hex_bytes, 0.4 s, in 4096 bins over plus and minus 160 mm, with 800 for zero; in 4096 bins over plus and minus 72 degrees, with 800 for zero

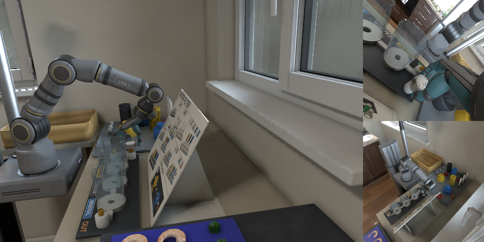R -215 377 962, 0 100 0, -100 0 -8, 47, tips 12 10 104, 18 69 105, 3 69 105. Base. Camera 449, -2 29 96, 100 5 0

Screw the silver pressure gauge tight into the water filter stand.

80080080080080080090A8028038028057F18018007F4801800800800
